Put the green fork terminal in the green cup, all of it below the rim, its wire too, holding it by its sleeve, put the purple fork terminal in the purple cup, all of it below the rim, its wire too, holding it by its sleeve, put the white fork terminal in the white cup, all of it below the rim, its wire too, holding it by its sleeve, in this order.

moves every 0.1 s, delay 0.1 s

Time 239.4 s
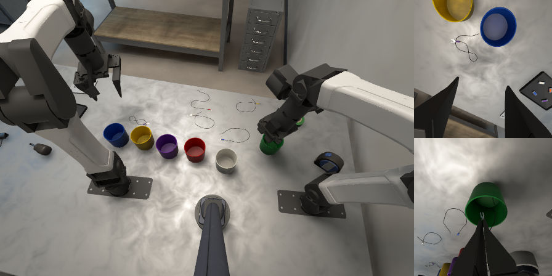C561 R556639329480597487554500416003 L421623356500600500401500485075

hold
R502503497496499500500
R504507497493499499500
R504514499493499499500
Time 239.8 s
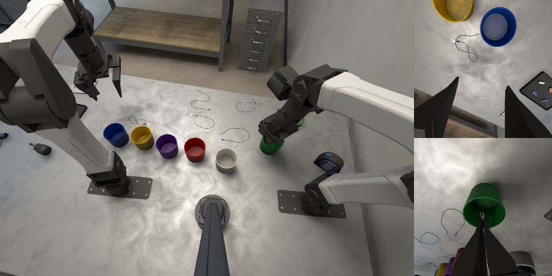C561 R557640328481597483555496416003 L421623356500600500401500485075

R503520502
R504523503
R504521504500499501510
R502514503
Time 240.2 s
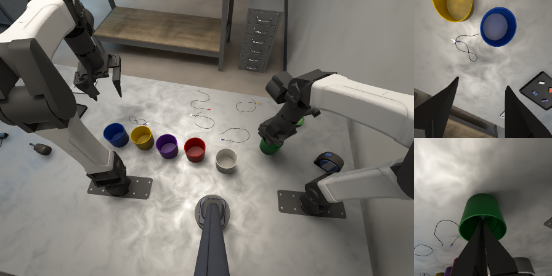C561 R559648329482596480555493417013 L421623356500600500401500485075

R500507501
R499503500500500501500
R499501500500500501497
R499500500500500501496
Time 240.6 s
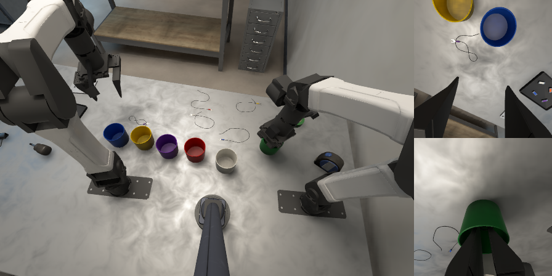C561 R559649329482596480555493417013 L421623356500600500401500485075

R500500500500500500509
hold
hold
hold
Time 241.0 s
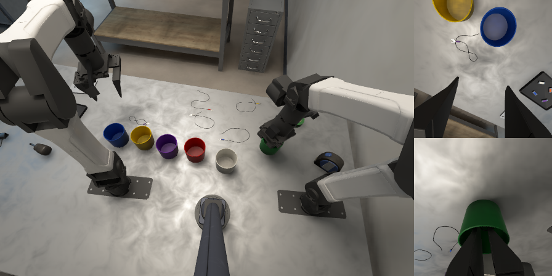C561 R559649329482596480555493417012 L421623356500600500401500485075

hold
hold
hold
R499492499 L505503500499489500460
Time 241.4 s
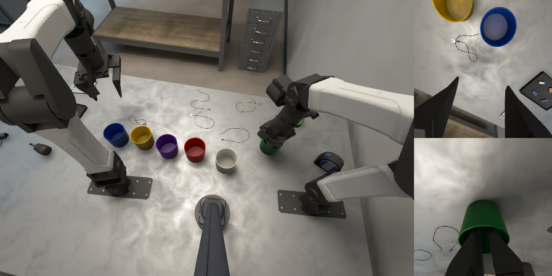C561 R559649329482596480555493417012 L421623356500600500401500485075

R498482497 L511506499499476500460
R497472496 L519510498500459500460
R496466496 L524511498500446500477
R496464497501500501500 L527512499500439501500
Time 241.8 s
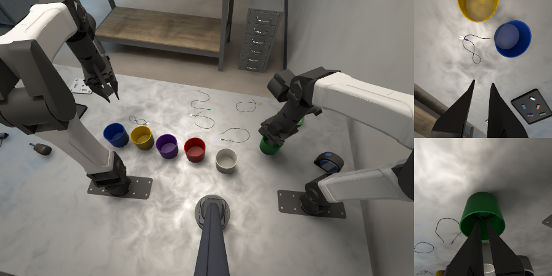C561 R558642329482596480555494417012 L426625355500600500413500451020

R498465499503501501500 L527512500500437501500
R499466500504501501500 L528513500501436501500
R499468500504501501500 L527516499501438500500
R500478499503501500500 L523526499500447500500
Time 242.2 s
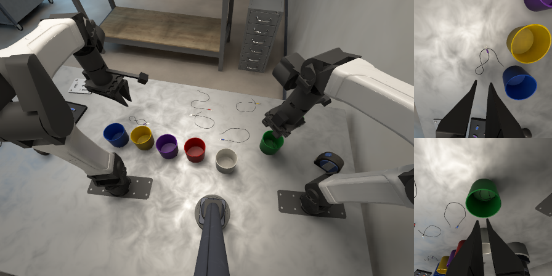C561 R557628329480597485555498417012 L437631355500600500486500401020

R500489499 L518536499500459500500
L511540500500475500500
R501498500 L506537500500487500500
L502524500
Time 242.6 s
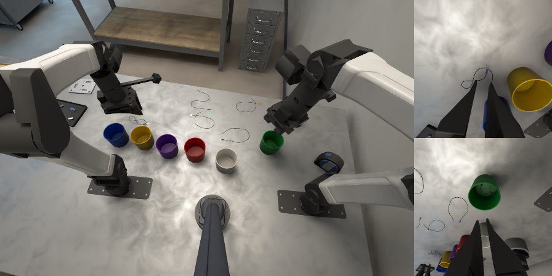C561 R557625328480597486555499416012 L442644355500600500524500403020

hold
hold
L500502500
hold
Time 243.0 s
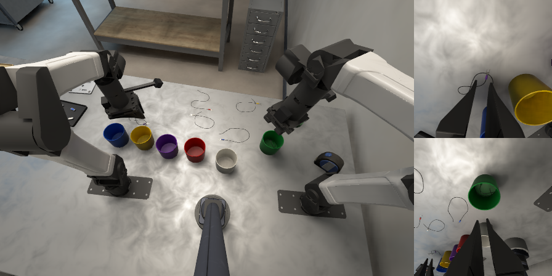C561 R557625328480597486555499416012 L442647355500600500525500403020

L500501500
hold
R501500500
hold
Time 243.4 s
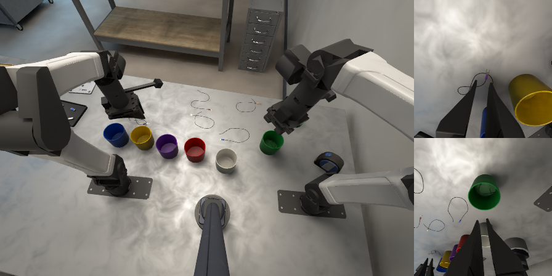C561 R557625328480597486555499416012 L442647355500600500525500403020

hold
hold
hold
hold
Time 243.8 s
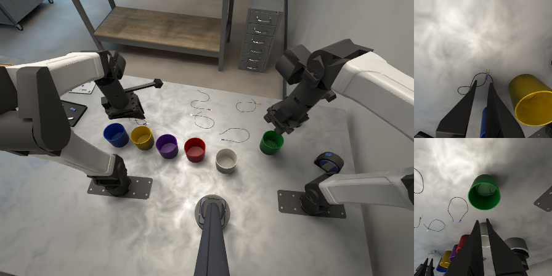C561 R557625328480597486555499416012 L442647355500600500525500403020

hold
hold
hold
hold
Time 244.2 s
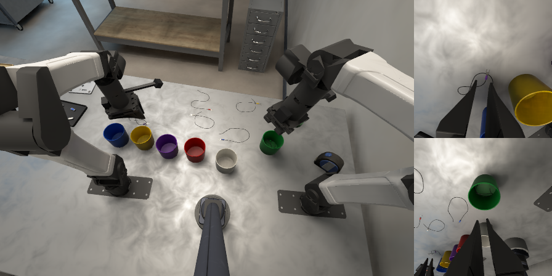C561 R557625328480597486555499416012 L442647355500600500525500403020

hold
hold
hold
hold
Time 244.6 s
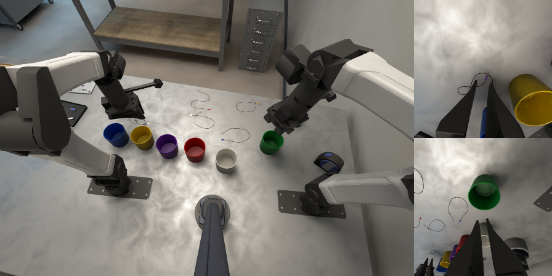C561 R557625328480597486555499416012 L442647355500600500525500403020

hold
hold
hold
L501511499497503500494
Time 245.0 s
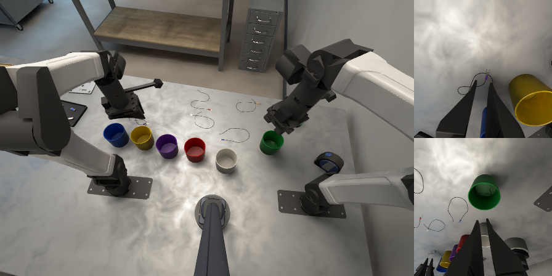C561 R557625328480597486555499416012 L442647355500600500525500403020

L501521497495506501500
L498523496
L495519496498503500500
L494515497
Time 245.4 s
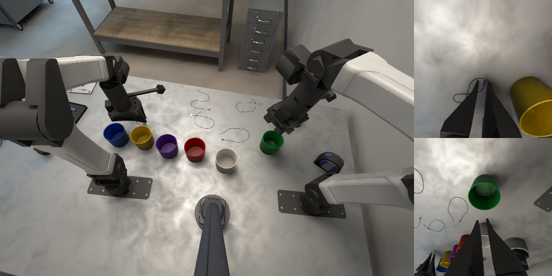C561 R557625328480597486555499416012 L442653354500600495520495402014

L494513497
L496508498
L498504499
L498503499500500501500
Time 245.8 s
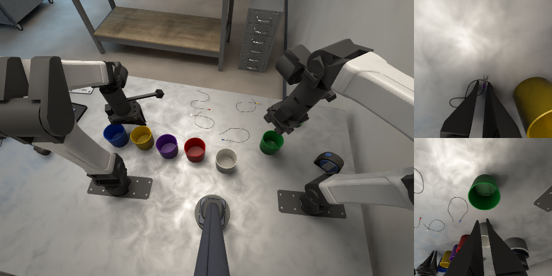C561 R557625328480597486555499416012 L440657353500600495520495402014

hold
L498502499
L497500499
L496498499
L496500499
L497502499500500501493
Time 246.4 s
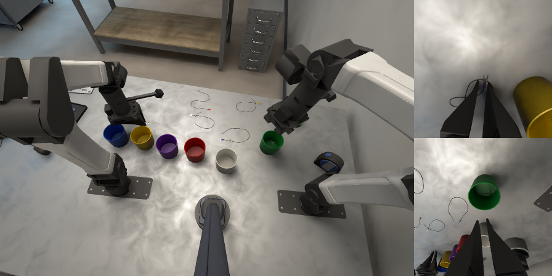C561 R557625328480597486555499416012 L440657353500600495520495402014

L498503499500500501486
hold
hold
hold
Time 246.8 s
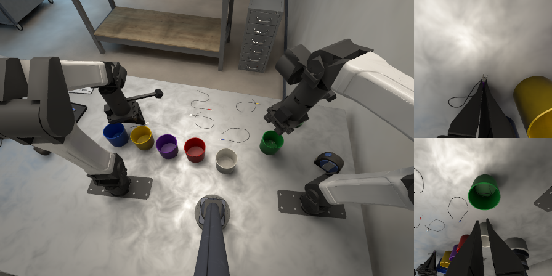C561 R557625328480597486555499416012 L440657353501600495520495402003

hold
L498501499
L498495499504500499500
L498487499507501497500
L498477499510502495500
L499468500511503495500
L500458500512504494500
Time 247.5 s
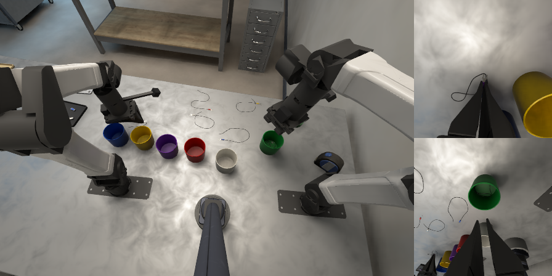C561 R557625328480597486555499416012 L439651353505600505519504402003

L500448500512506494500
L500437500513508494500
L501429499513509495500
L502427497514511496500
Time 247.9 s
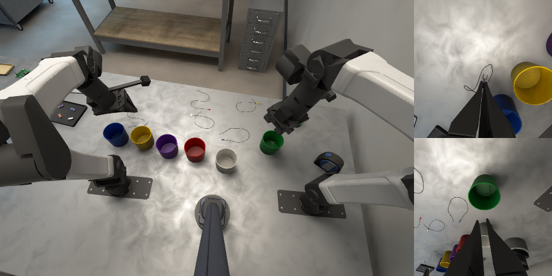C561 R557625328480597486555499416012 L439631354512597521512519403003

L504429494515512496500
L509433489516514497500
L514437484516516498500
L520443479516517499500
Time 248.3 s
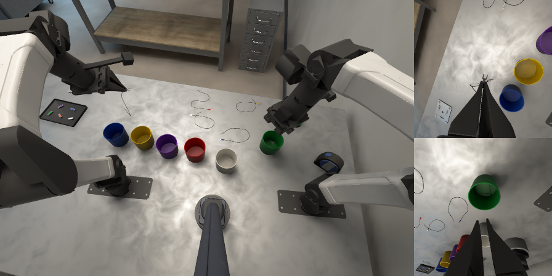C561 R557625328480597486555499416012 L441605352520591537498538408003

L526451476516518500500
L532460470516519502500
L538468465515520503500
L539476461513520503500
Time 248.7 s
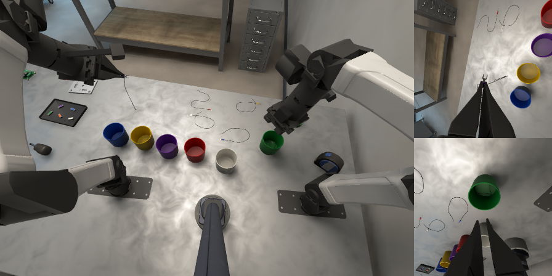C561 R557625328480597486555499416012 L449589344528583549480555419003

L536483461510518503500
L530489466507514502500
L525493473505511501500
L520497482504508499500
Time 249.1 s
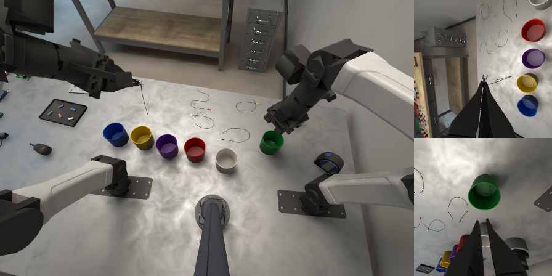C561 R557625328480597486555499416012 L464582329539577551458564436003

L515499487503506498500
L509501494501503498500
L504500498
hold
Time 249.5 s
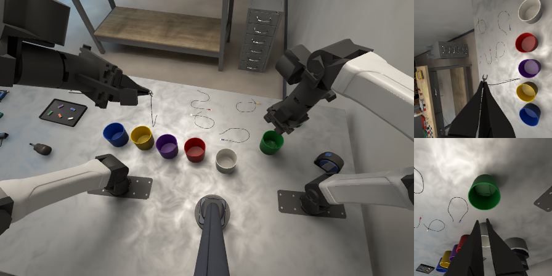C561 R557625328480597486555499416012 L469582324544575550454566441003

hold
hold
hold
hold
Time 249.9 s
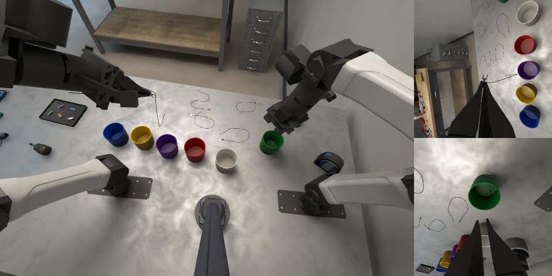C561 R557625328480597486555499416012 L469582324544575549454566441003

hold
hold
hold
hold
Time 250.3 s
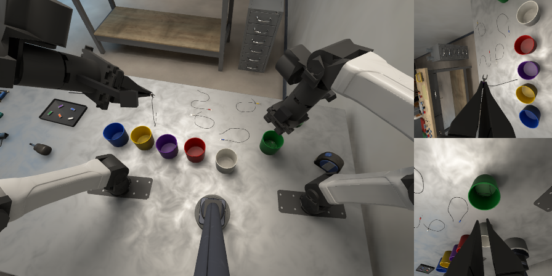C561 R557625328480597486555499416012 L469582324544575549454566441003

hold
hold
hold
hold
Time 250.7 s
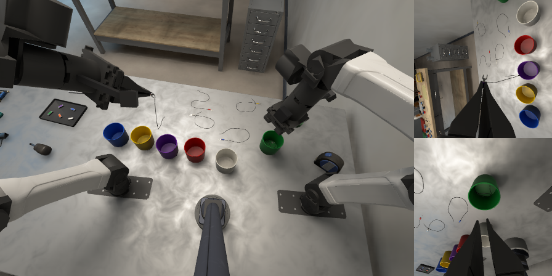C561 R557625328480597486555499416012 L469582324544575549454566441003

hold
hold
hold
hold
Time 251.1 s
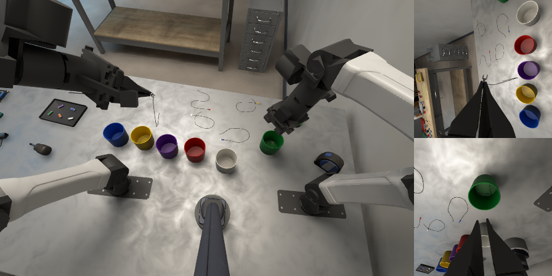C561 R557625328480597486555499416012 L469582324544575549454566441003

hold
hold
hold
hold
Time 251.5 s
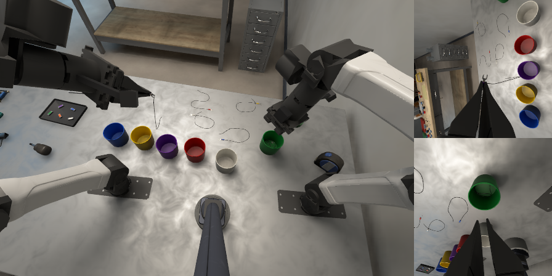C561 R557625328480597486555499416012 L469582324544575549454566441003

hold
hold
hold
hold
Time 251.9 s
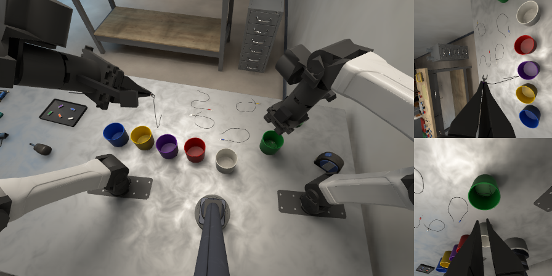C561 R557625328480597486555499416012 L469582324544575549454566441003

hold
hold
hold
hold
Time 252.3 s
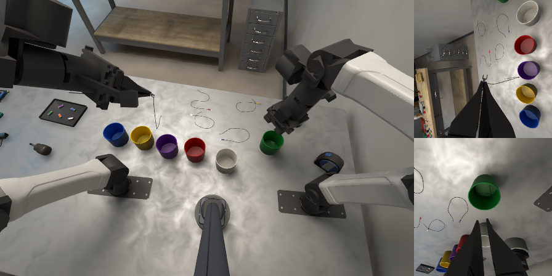C561 R557625328480597486555499416012 L469582324544575549454566441003

L500502500
L500505497
L500513494500498499500
L502520492
L503528491499497498500
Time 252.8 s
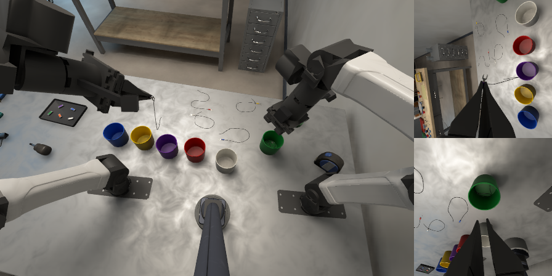C561 R557625328480597486555499416012 L469585322544575550455566440003

L504534491499496498500
L503538494499496498500
L502539497499496498500
L499537500
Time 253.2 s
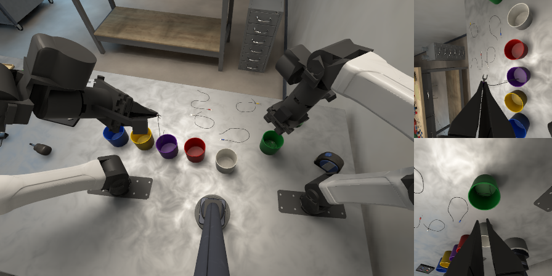C561 R557625328480597486555499416012 L470596319545574550457566439003

L495533502500500500500
L491528504500503504500
L489524505498507508500
L489523507493508512500
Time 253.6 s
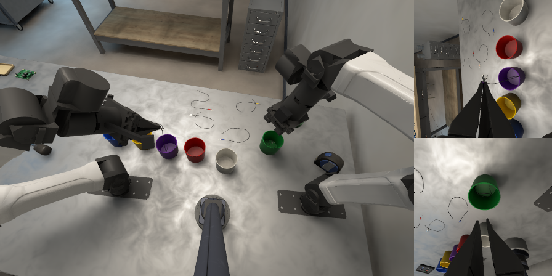C561 R557625328480597486555499416012 L469609319543575549458565437003

L489524508489510515500
L491525503489516519500
L494524498491524521500
L500520494493531520500
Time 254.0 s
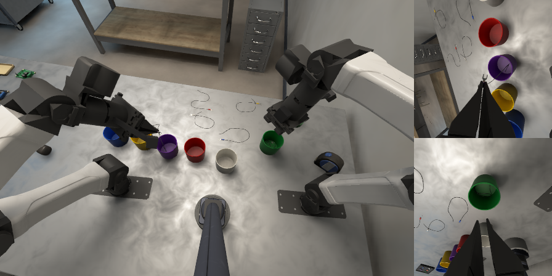C561 R557625328480597486555499416012 L464618322532588536439548437003

L506516494494534519500
L517511496495535517500
L526506495496536515500
L528503486496538513500
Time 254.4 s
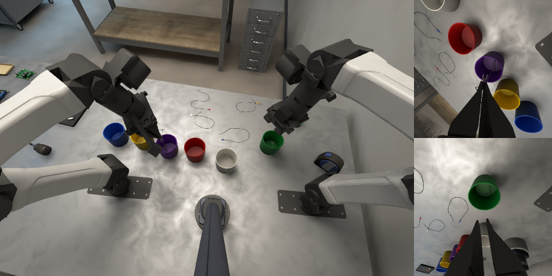C561 R557625328480597486555499416012 L466624320520596518409525467003

L521502476497540511500
L504500470497542509500
L489500469497544507500
L482503477496543505500
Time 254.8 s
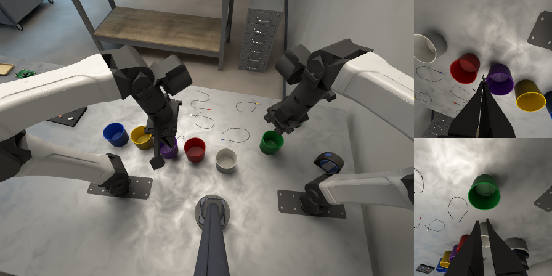C561 R557625328480597486555499416012 L473625311511599505403509522003

L482507486496542504500
L481511497496540502500
L478514506496538501500
L473515519496537500500
